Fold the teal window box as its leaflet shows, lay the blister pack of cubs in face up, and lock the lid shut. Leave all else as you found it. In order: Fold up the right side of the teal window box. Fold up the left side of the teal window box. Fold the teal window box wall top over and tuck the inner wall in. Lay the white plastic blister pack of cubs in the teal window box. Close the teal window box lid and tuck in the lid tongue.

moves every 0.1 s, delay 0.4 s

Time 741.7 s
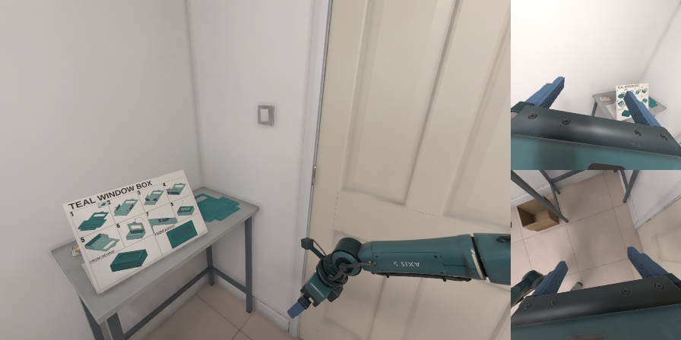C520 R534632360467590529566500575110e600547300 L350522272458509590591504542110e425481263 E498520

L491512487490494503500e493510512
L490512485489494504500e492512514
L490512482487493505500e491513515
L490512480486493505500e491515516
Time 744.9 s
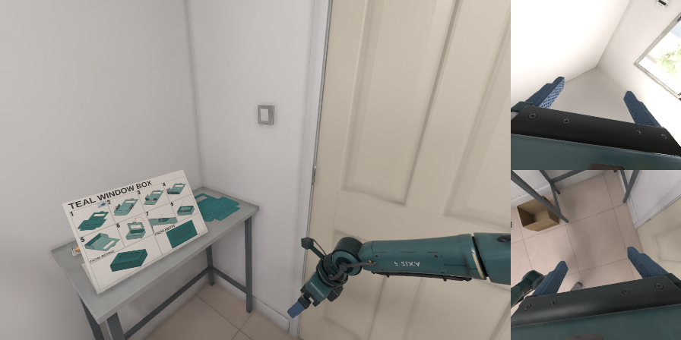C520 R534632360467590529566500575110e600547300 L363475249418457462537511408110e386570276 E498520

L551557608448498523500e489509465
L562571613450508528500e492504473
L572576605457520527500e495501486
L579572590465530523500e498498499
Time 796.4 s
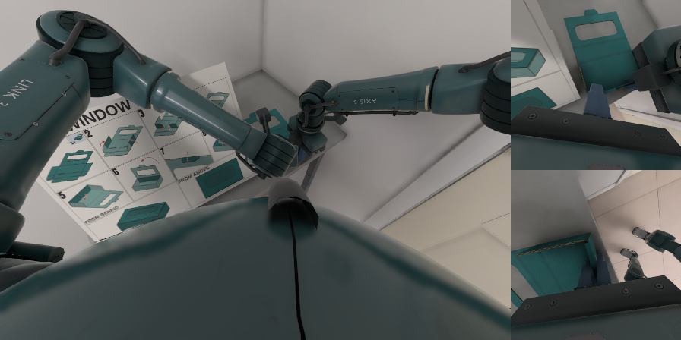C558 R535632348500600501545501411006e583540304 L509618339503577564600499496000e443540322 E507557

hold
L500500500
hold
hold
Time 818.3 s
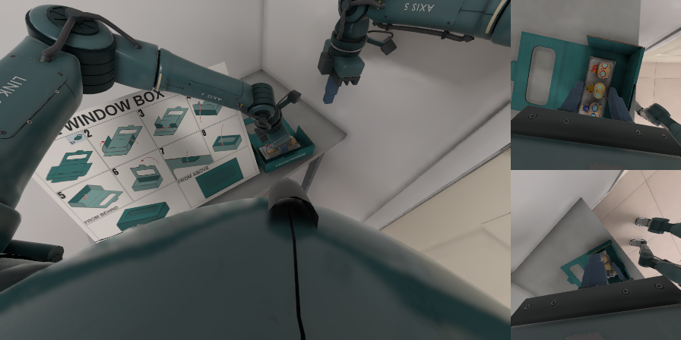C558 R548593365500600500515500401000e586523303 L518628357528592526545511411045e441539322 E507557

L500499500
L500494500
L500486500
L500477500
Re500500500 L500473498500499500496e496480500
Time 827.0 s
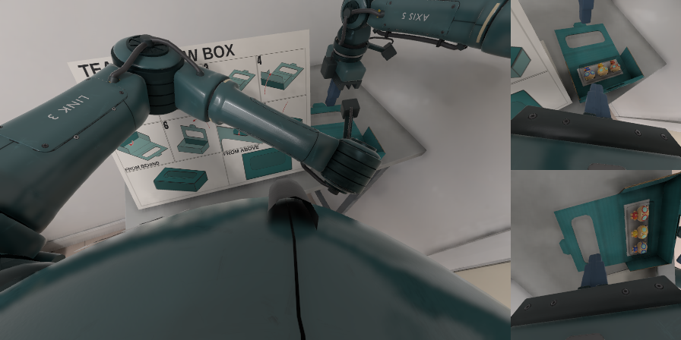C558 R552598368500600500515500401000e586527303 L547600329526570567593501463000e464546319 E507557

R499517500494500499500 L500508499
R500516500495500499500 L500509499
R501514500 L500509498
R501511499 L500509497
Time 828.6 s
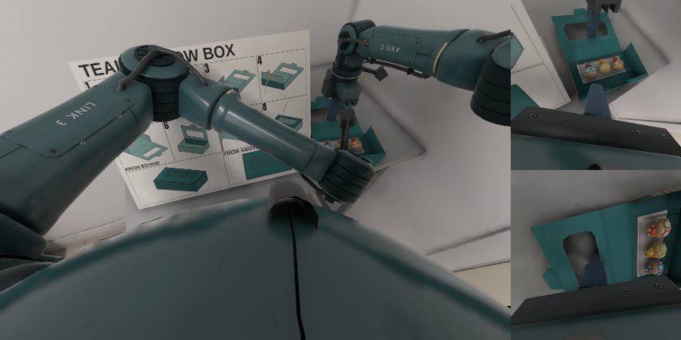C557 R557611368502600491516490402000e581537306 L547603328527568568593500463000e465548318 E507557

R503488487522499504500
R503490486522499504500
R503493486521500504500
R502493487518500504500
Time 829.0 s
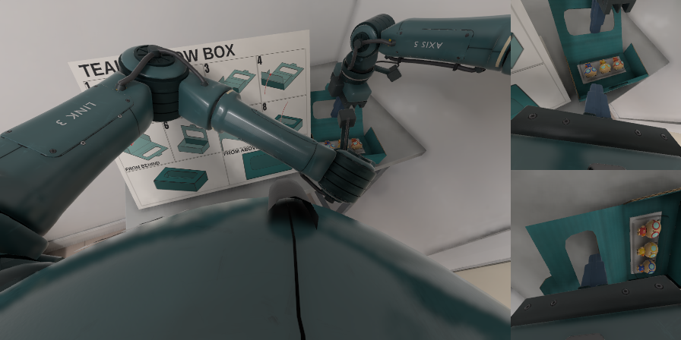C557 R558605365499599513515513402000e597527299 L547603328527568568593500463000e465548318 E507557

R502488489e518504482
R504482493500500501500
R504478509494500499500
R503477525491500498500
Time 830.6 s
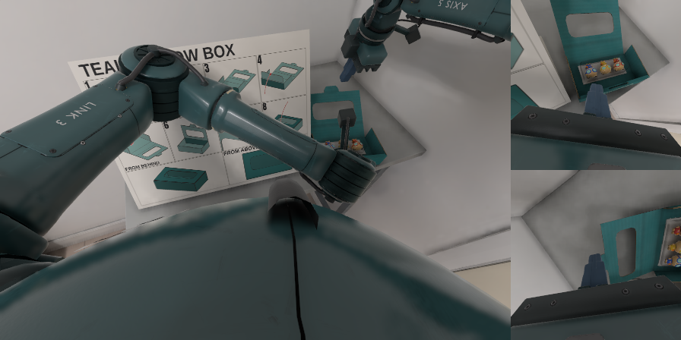C557 R562588383496596527515527405000e593525300 L547603328527568568593500464000e465548318 E507557

hold
R501501502
hold
R500502501
hold
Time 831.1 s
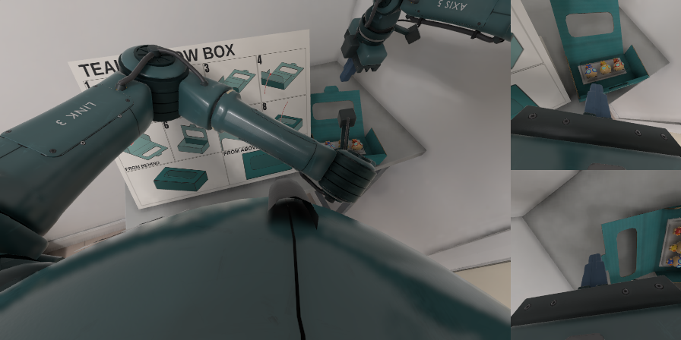C557 R562588383496596527515528405000e593525300 L547603328527568568593500464000e465548318 E507557

hold
R504515501499501500500 L499509501
R507528502498503500500
R506532505497503500500 L499509501
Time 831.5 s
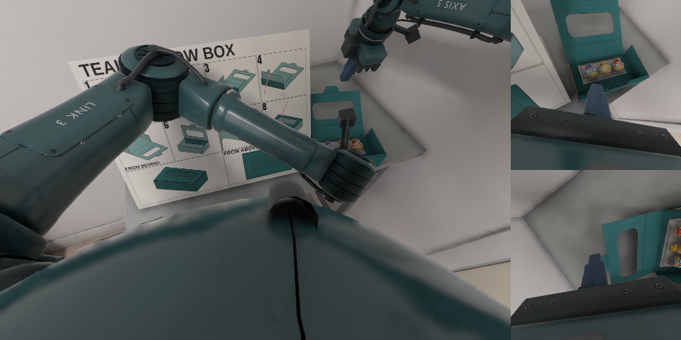C557 R562588383496596527515528405000e593525300 L547603328527568568593500464000e465548318 E507557

R502525505497501500500
R500510499496500499500
R502494491494500499500
R502485488493500499500
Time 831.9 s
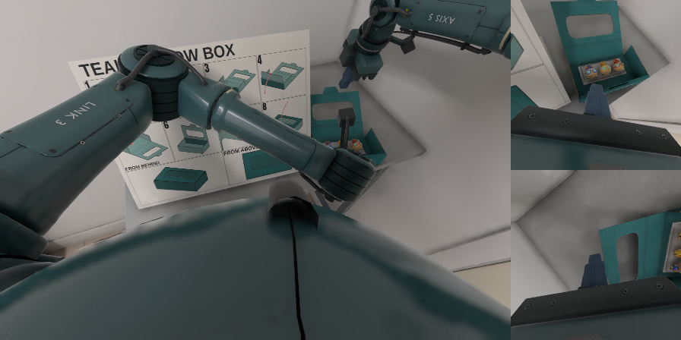C557 R564595384497597526513526404000e592528301 L547603329527568568593500464000e465548318 E507557

R503484485493500499510
R503483481493500499507
R504481477493500499514
R504484473493500499500
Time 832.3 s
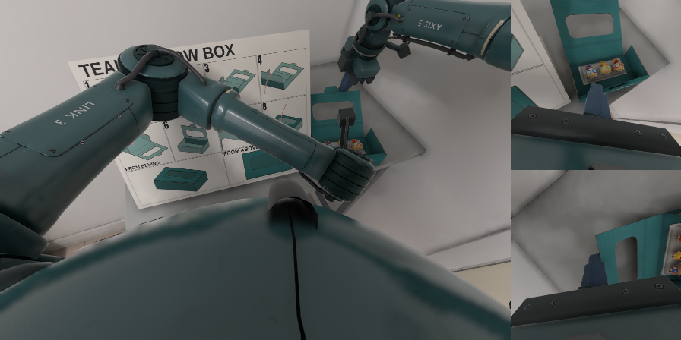C557 R564597382497598519512519403000e589531303 L547603329527568568593500463000e465548318 E507557

R505488472493500499515
R505490472493500499500
R503493472493500499512e511487491
R498497472490500499500e504491496
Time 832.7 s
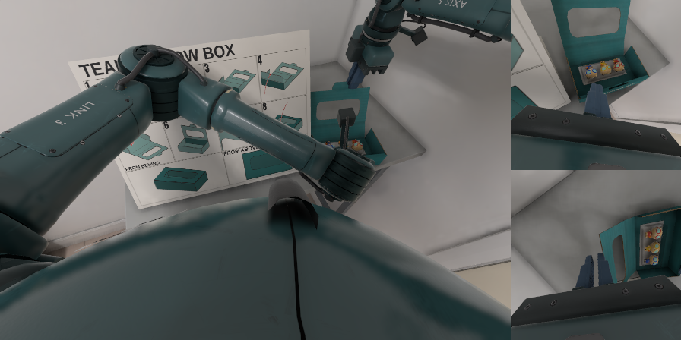C557 R565589374499600510512510401014e592525301 L547603329527568568593500463000e465548318 E507557

R492502472487500499500
R488508470484500498500
R488512468481500498500
R490516468480500498500
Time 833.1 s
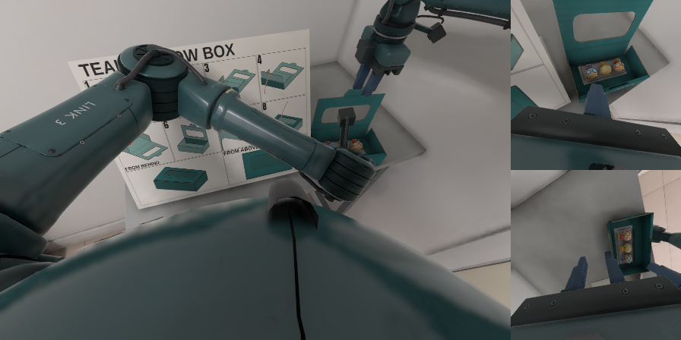C557 R566585362500600500512500401035e599520296 L547603329527568568593500463000e465548319 E507557

R492520470481500498500
R496524474482500498500
R500524479484500498500
R502516482490500499500
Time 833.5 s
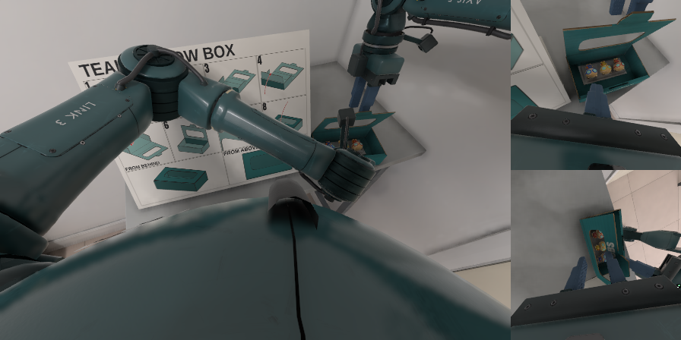C557 R562588348503597476512475404035e596521298 L547603329527568568593500463000e465548318 E507557

R503505483
R504498484501500500500
R503498486503500500500
R502501491507500501500
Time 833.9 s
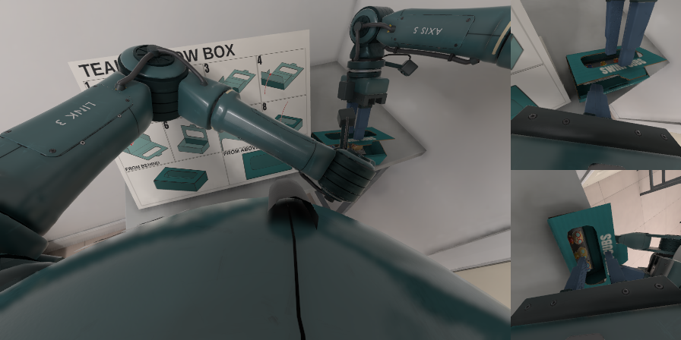C557 R560597338506588453511452413035e592528301 L547603329527568568593500463000e465548318 E507557

R501504496511500502500
R501505500514500502500
R500505501516500502497
R500505502516500502496
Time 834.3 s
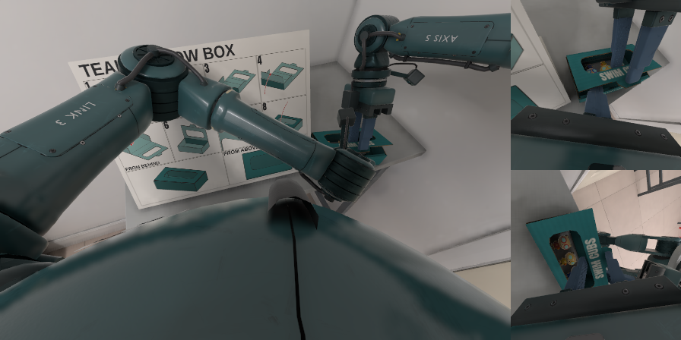C557 R561597331506589455511454412035e597527298 L547603329527568568593500463000e465548318 E507557

R500505502516500502500
R500504504515500503497
R500503505513500502500
R500502504508500501497
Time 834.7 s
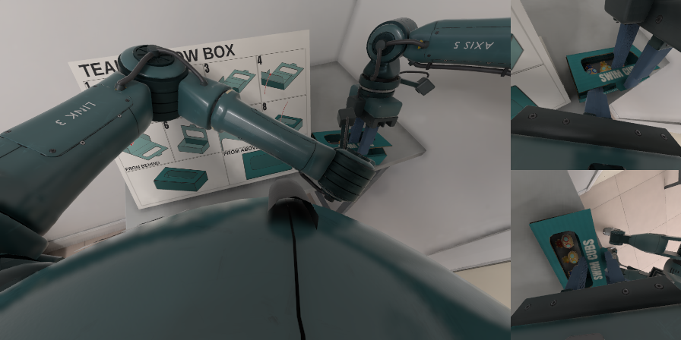C557 R561599331503597475512475404032e606524292 L547603329527568568593500463000e465548318 E507557

hold
hold
R500501502500500500497
hold
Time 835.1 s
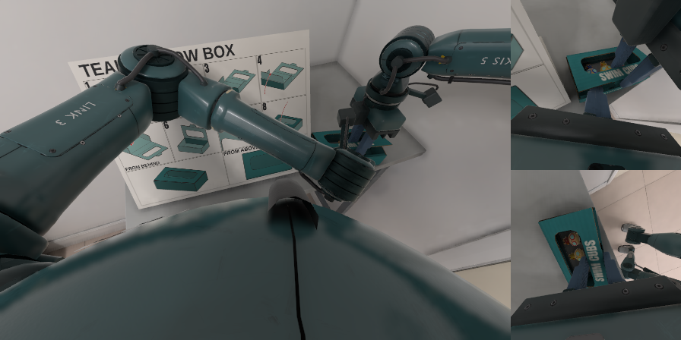C557 R561600332501600495513495401027e612523286 L547603329527568568593500464000e465548319 E507557

hold
hold
hold
L499503499498502501500
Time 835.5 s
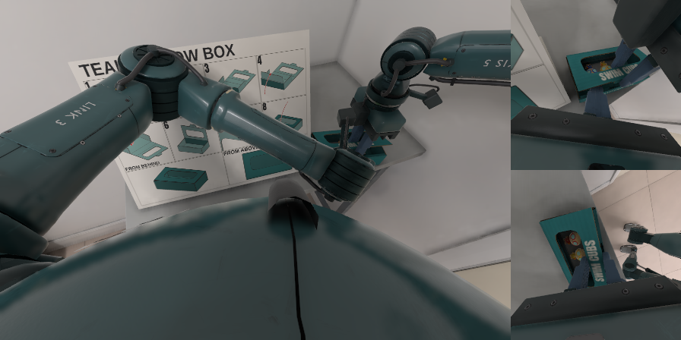C557 R561600332501600497512497401026e613523286 L547603329527568568593500464000e465548318 E507557

L499498497498505501500
L500498489
L503499480
L514507476499496501500
L521513480498493501500
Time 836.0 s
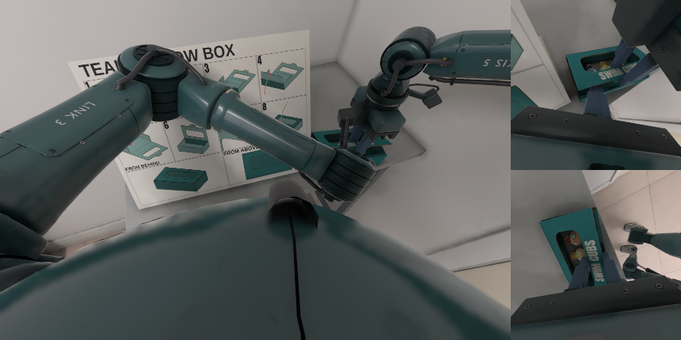C557 R561600332501600497512497401026e612523286 L547603329527568568593500463000e464548318 E507557

L516515491
L504512502499498500500
L498507510500499500500
L498503513
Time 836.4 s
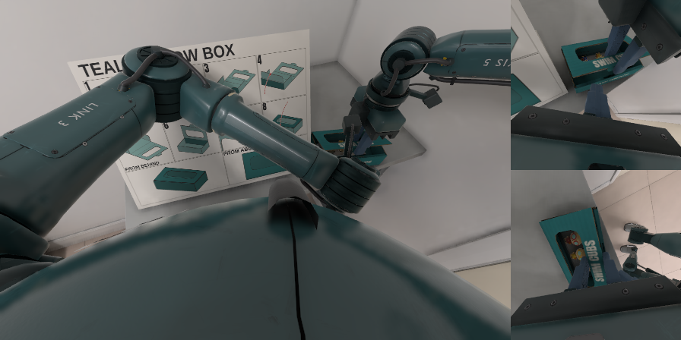C558 R561600332501600497512497401026e613523286 L549604322528570566592500461000e468549317 E507557

R500501500501500500500 L499501513
R500502500502500501500 L499500511
R500503500503500501500 L499500507
R499504499503500501500e501497498 L499500505
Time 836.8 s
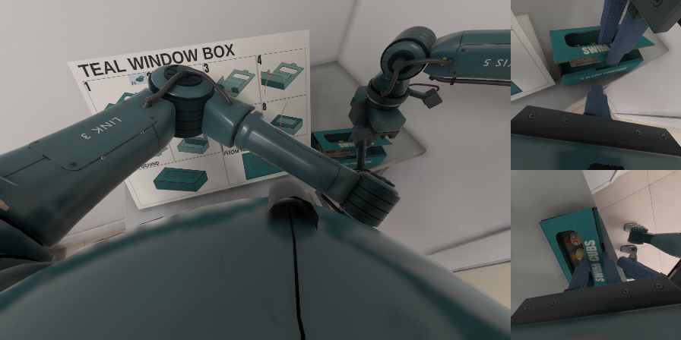C558 R561600332501600497512497401026e613523285 L553609321524571567594500466000e473553314 E507557

R499505499502500500500e500497499
R500505499e500501500 Le500496501
hold
R500503499499500500496
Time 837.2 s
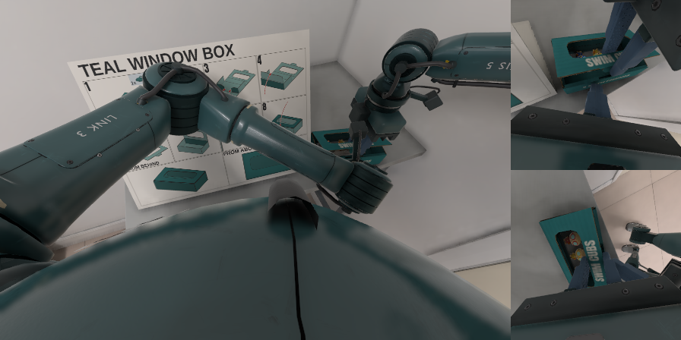C558 R561600332500600500512500401026e613523285 L552609325524571567594500466000e471552315 E507557

R500502499499500500508
hold
hold
hold
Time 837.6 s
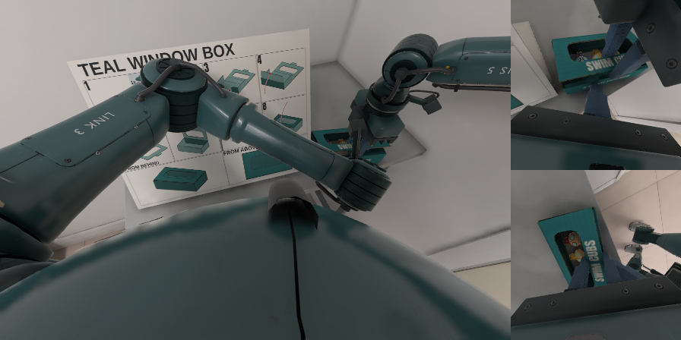C558 R561602332500600502512502401026e613522284 L552608326524571566594500466000e471551315 E507557

hold
R500502499500500500500
R500504499
R500505499
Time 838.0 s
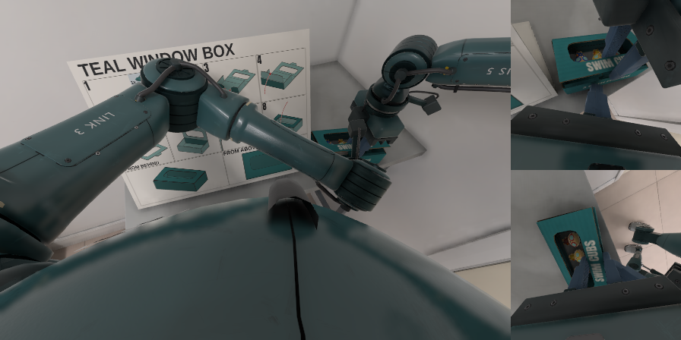C558 R561602332500600502512502401026e614522284 L552608326524571567594500466000e471551315 E507557

R500504500
R500504500499500500500
R500504500497500500500
R500505500496500499500
R500505500496500499500
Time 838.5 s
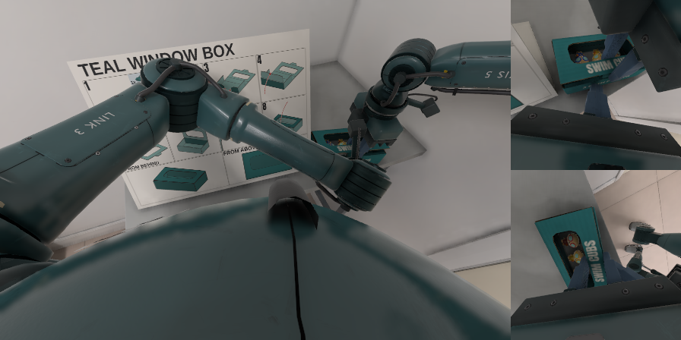C558 R561603332500600502512502401027e614523284 L552609326524571567594500466000e471551315 E507557

R500505500497499500508
hold
hold
R500504500500500500500
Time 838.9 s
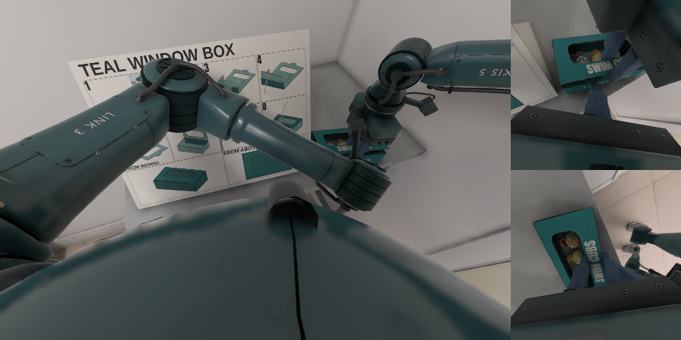C557 R561603332500600498512498401027e613523286 L552608326524571567594500466000e471551316 E507557

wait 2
R500501501502500500500
R500498501505500500500
R500497501507500501500
R500496501507500501500
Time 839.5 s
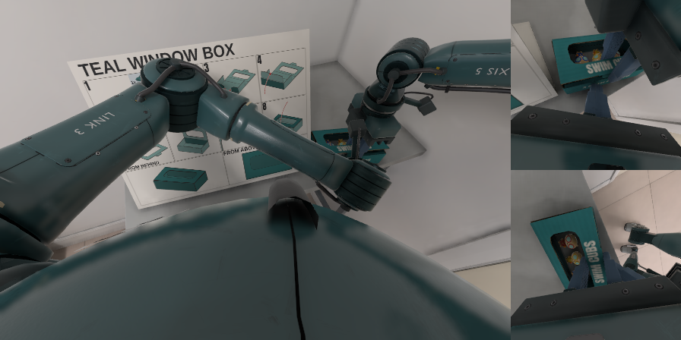C557 R561604332500600497512497401027e612524286 L552608326524571567594500466000e471551316 E507557

R500499501
R500501501
R500502501
R500502500
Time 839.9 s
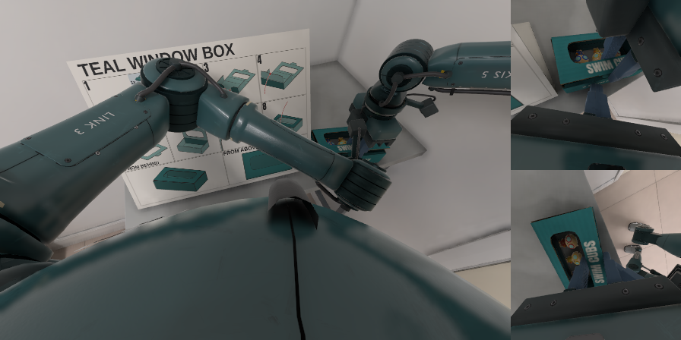C558 R561603332500600502512502401027e614523284 L552608326524571567594500466000e471551315 E507557

R500503500499500500500
R500503499498500500500
R500502499498500500500
hold
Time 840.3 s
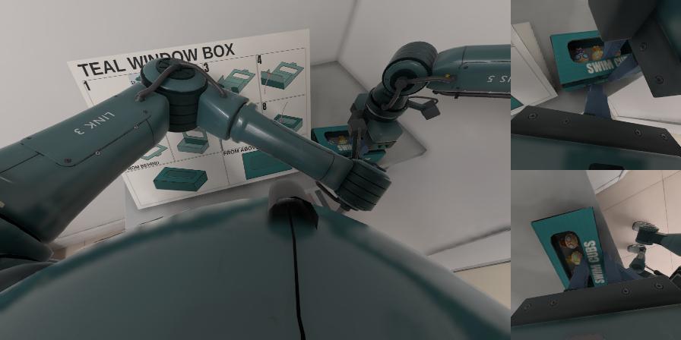C558 R561603332499600506512506401027e614523284 L552608326524571567594500466000e471551315 E507557

hold
hold
hold
R500501500501500500500
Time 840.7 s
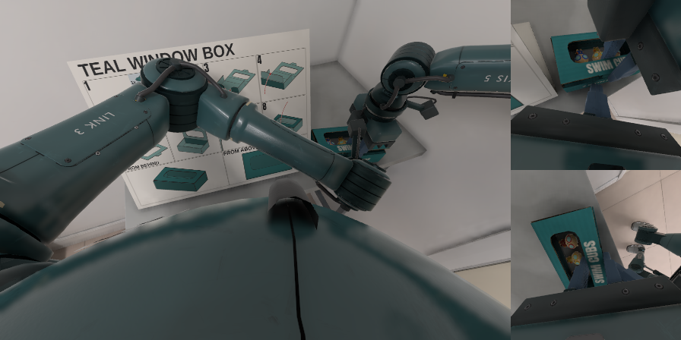C558 R561604332499600504512504401027e614523284 L552608326524571567594500466000e471551315 E507557

R500499500502500500500
R501499500505500501500
R500499501507500501500
R500500501506500501500
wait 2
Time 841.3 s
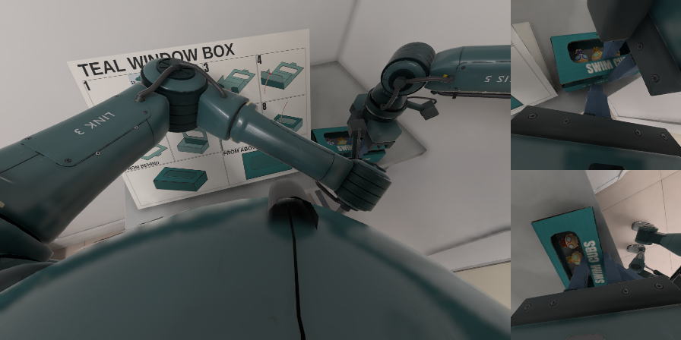C558 R561604332499600505512505401027e614523284 L552609326524571567594500466000e471551315 E507557

hold
hold
hold
hold
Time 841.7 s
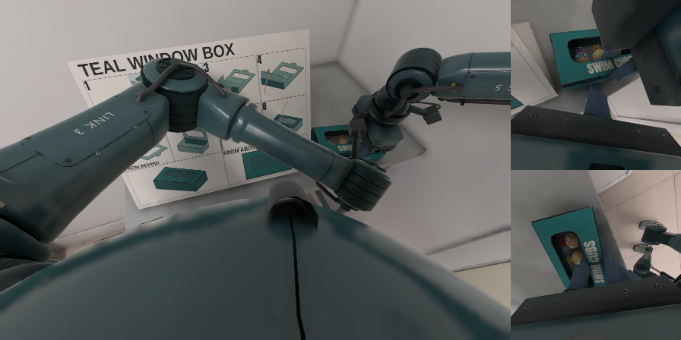C558 R561604332498599512512513401027e616523282 L552608326524571567594500466000e471551315 E507557

hold
hold
R499499500
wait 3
L499493494
R499499500499500500500 L496484490500501500500
R499499501497500500500 L488474498500503500500
R499500501496500499500 L480470512500504500500
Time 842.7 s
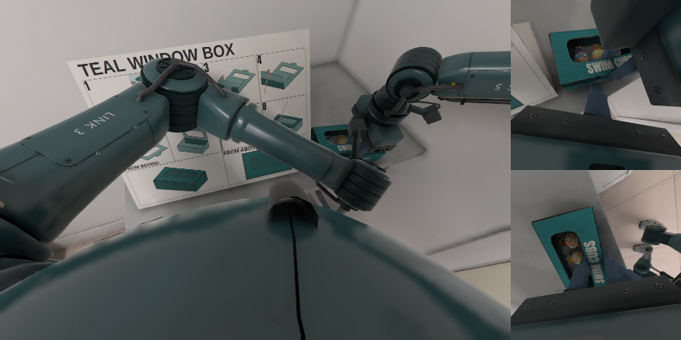C558 R561603332498599512512512401027e616523282 L552608326524571567594500466000e471551315 E507557

R500501502496500499500 L479477525500507500500
R500501501496500500509 L483488533500509500500
L489500529500507500500
R500500500499500500500 L493507520500505500500
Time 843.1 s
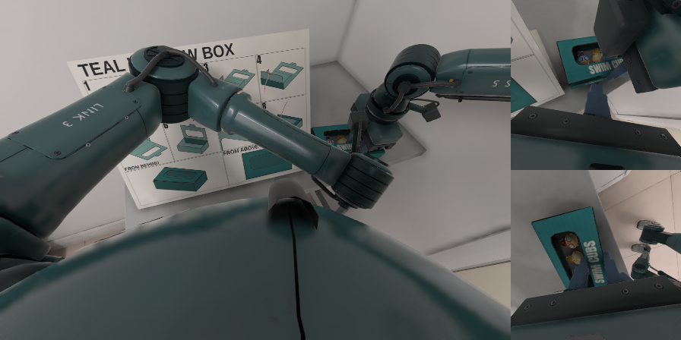C557 R560603333498600510512510401027e615523283 L549601325526571566593500463000e469548317 E507557

L497509509
L499506504
R500500501 L500505501
R500501502 L500503502
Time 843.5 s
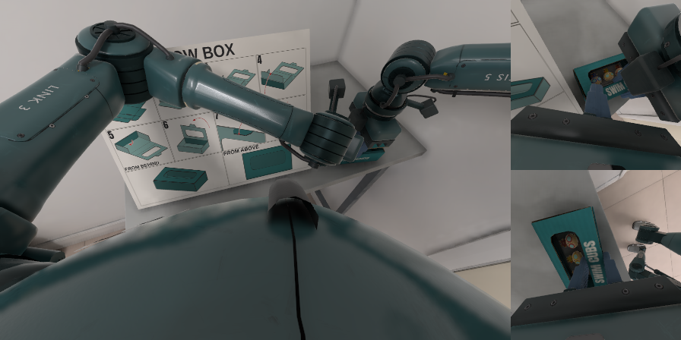C558 R560603333499600505512505401027e614523284 L542597336532571563589500454000e454543321 E507557

L500503502
R500500501 L500502501
R500501501 L500502500
L500503500
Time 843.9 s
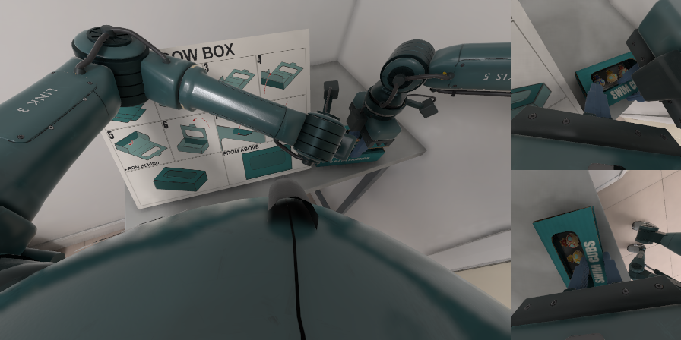C558 R560603333499600505512505401027e614523284 L541599338533571562588500453000e452544321 E507557

hold
R500500500
hold
hold
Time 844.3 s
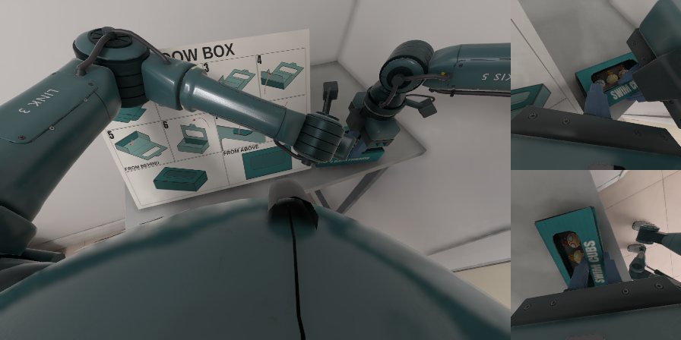C558 R560604334499600505512505401027e614524285 L542600339533571562588500453000e452544321 E507557

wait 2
L500504500
L500506500e501500500
L499508500e500500500
L499509500
R500500501500500500500 L499511500
L499512499
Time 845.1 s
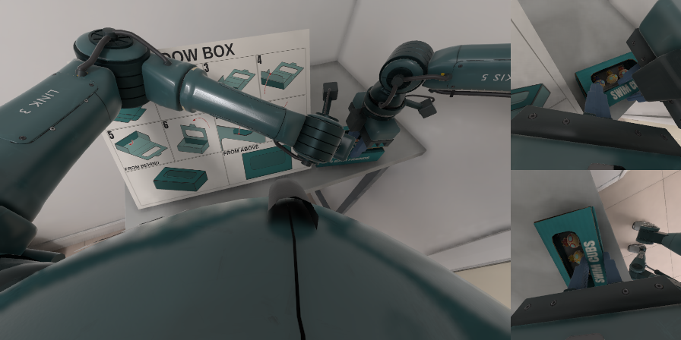C557 R560604334499600505512505401027e614524285 L542600339534570563588500453000e452545321 E507557

L500512499
R500499501 L500511499
R500501501500500500500 L500501500500500500500
L499501499499500501500
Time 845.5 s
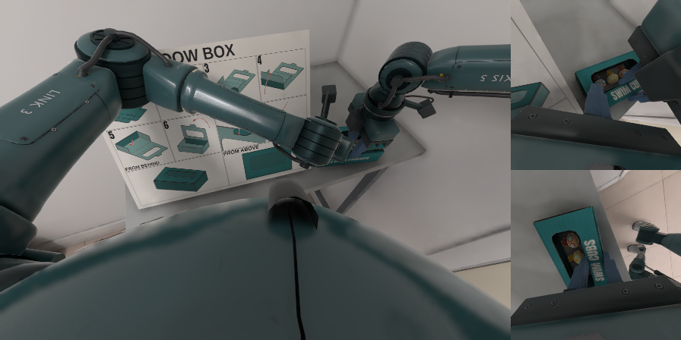C557 R560604334499600505512505401027e614524285 L542602339534570563588500453000e452545321 E507557

L500501500
hold
L500501500499500500500
hold
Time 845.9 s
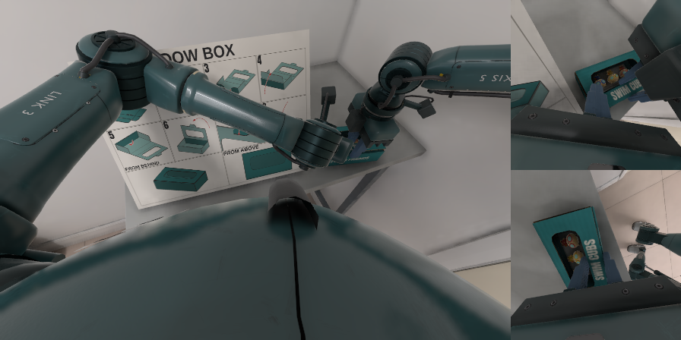C557 R560604334499600505512505401027e613524285 L542601339534569564588500453000e452545321 E507557

R500500500500500500511 L500501499499500500500
L500502499498500500500
R500499500
R500498500 L499503500
L500504500499500500500
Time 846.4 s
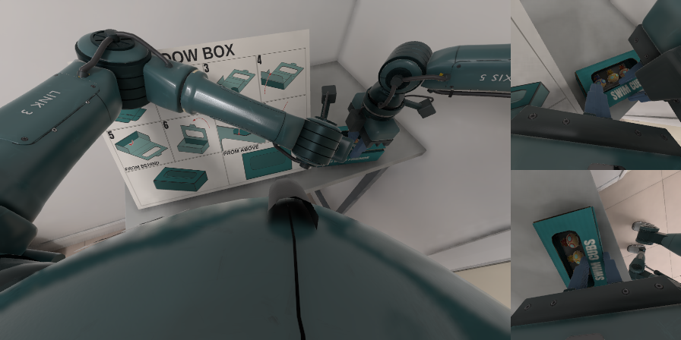C557 R560604334499600505512505401028e613524285 L542601339534570563588500453000e452545321 E507557

L500505499
L500506499
L500505500
L500507500
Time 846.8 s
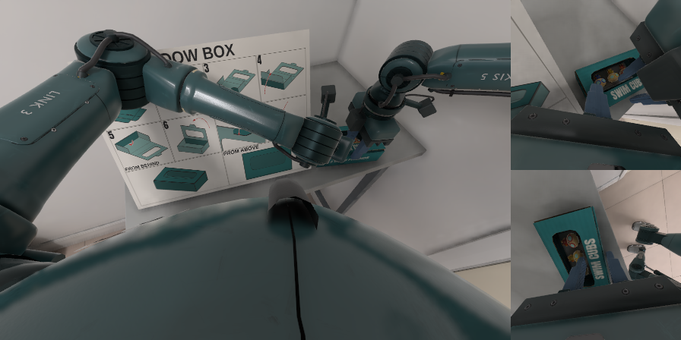C557 R560604334499600505513505401038e613524285 L541602339534571562588500453000e452545321 E507557

L500509500
L500510500
hold
hold
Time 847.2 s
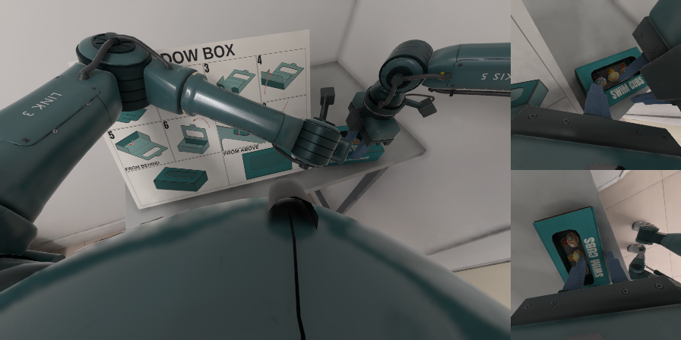C557 R560603334499600505513505401038e614524285 L542603339534571562588499453000e452546321 E507557

hold
hold
hold
R501500501
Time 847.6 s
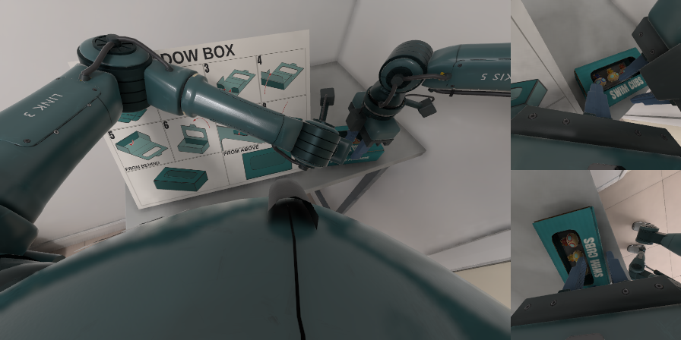C557 R560604334499600505512505401038e614524285 L542603339535570563588499453000e452546321 E507557

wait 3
R501495501500501500504 L499497497
R501488502500501500511 L498485494498500502516
R499482506501500500500 L498473491499501501500
R497478511502500500513 L495470486498502501529
R496473518502500500500 L494475485498502501500e495481502
R495469522502500501516 L494481486499502501527
R495465523502500500500 L494483486499502501500
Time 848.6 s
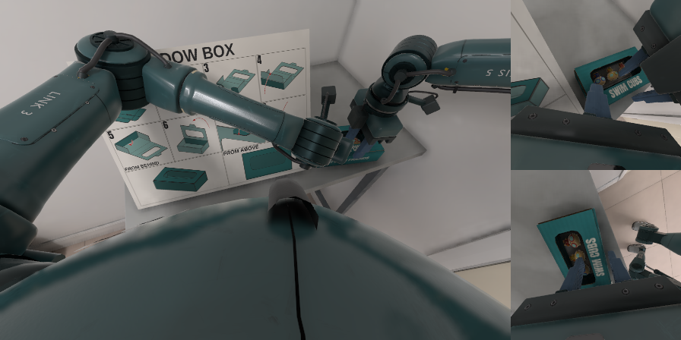C558 R561601334499600505512505401049e614523284 L541600337534571562588500453002e452545321 E507557

R495466522502500500510 L494484486499502501524
R495472519 L494484486499502501500
R497481514501500500500 L494485486498502501514
R499490507501500500500 L495488488
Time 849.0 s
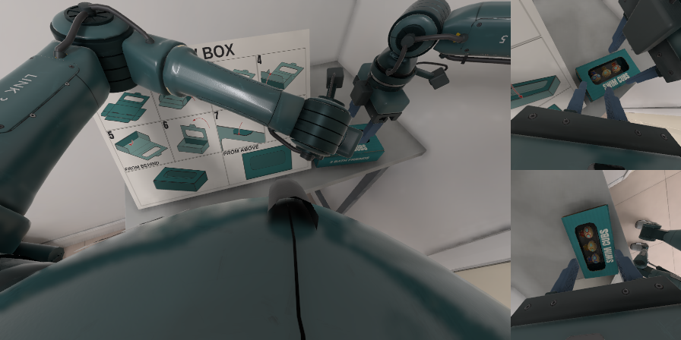C558 R559590341499600508512508401070e611518285 L539589331535573559587499450038e450538322 E507557

L496491492499501501500
L499495496
hold
L500501500
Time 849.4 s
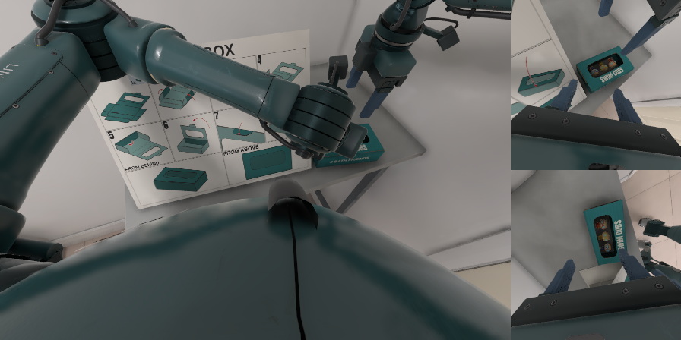C558 R557578348499600510512510401080e607514288 L537583325535575557585499448069e448534322 E507557

hold
hold
hold
hold
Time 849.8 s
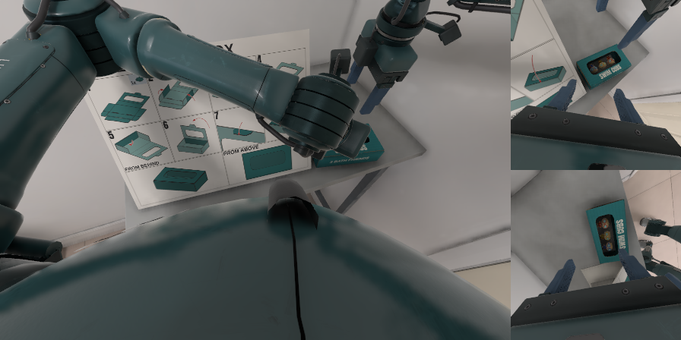C558 R557577349499599510512510401080e607514288 L536580323535575556585500447069e448532322 E507557

hold
hold
hold
hold
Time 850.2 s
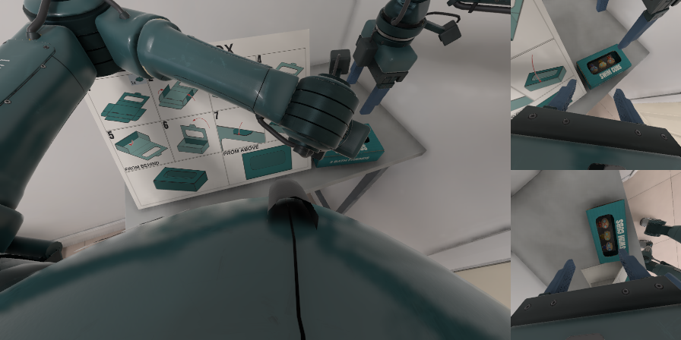C558 R557577349499599510512510401080e607514288 L536580323535575556585500447069e448532322 E507557

hold
hold
hold
hold
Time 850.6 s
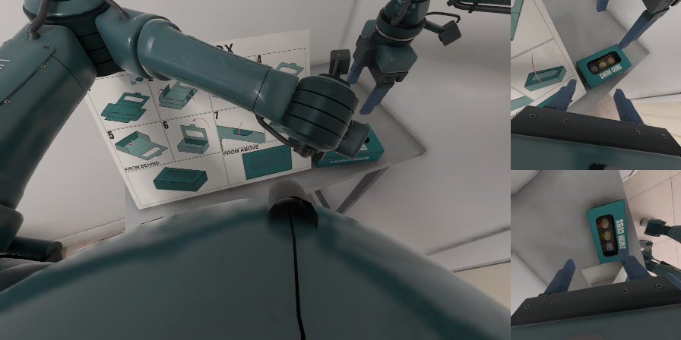C558 R557577349499599510512510401080e607514288 L536580323535575556585500447069e448532322 E507557

done
